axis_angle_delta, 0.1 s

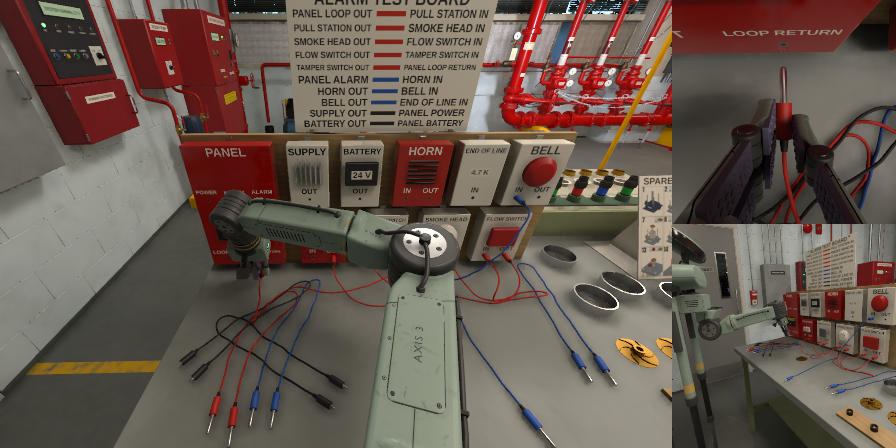R 741 351 71, 36 9 -93, 24 -97 0, 13. Base. Camera 243 21 567, 82 20 -53, 24 -97 0

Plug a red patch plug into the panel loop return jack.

position: 0.2 0.1 0.0; rotation: 0.19 0.41 -0.89 0.1; gripper: 0.0
base: 0.0 0.0 0.0
